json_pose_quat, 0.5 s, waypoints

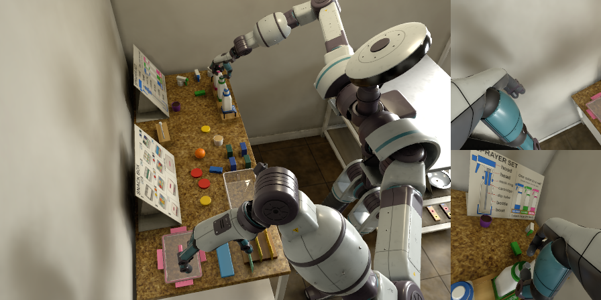R 404 -851 187, 6 1 -100, 72 -69 4, 17, tips 24 32 133, 26 84 135, 9 54 92. L 664 446 633, 0 0 -100, -100 0 0, 119, tips 21 14 152, 30 -130 154, 6 -130 154. Base. Camera 707 831 1398, -12 -67 -73, -98 21 -3
{"right": {"position": [0.404, -0.851, 0.187], "rotation": [0.009, 0.919, 0.394, 0.027], "gripper": 0.017, "thumb": [0.024, 0.032, 0.133], "index": [0.026, 0.084, 0.135], "middle": [0.009, 0.054, 0.092]}, "left": {"position": [0.664, 0.446, 0.633], "rotation": [0.000, 0.707, -0.707, -0.001], "gripper": 0.119, "thumb": [0.021, 0.014, 0.152], "index": [0.030, -0.130, 0.154], "middle": [0.006, -0.130, 0.154]}, "base": [0.000, 0.000, 0.000]}

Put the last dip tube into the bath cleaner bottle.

{"right": {"position": [0.561, -0.732, 0.205], "rotation": [0.003, 0.914, 0.405, 0.015], "thumb": [0.025, 0.032, 0.133], "index": [0.026, 0.085, 0.135]}}
